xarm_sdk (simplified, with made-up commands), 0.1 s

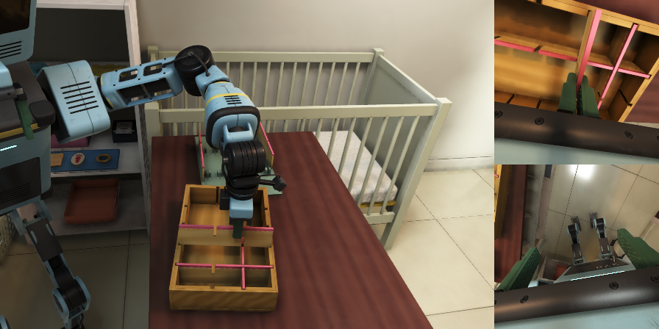R 365 21 404, 0 0 -100, 0 -100 0, 110. L 556 411 118, -1 -1 -100, 77 -64 0, 4. Base. Camera 1026 -36 772, -58 57 -58, 66 75 7
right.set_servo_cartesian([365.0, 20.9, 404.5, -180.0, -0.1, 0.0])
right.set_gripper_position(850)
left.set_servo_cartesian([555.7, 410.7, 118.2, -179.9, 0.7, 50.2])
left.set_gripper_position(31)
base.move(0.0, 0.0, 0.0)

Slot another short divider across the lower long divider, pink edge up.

left.set_servo_cartesian([555.7, 410.7, 110.1, -180.0, 0.7, 50.2])
left.set_gripper_position(0)
base.move(0.1, -0.1, 0.0)
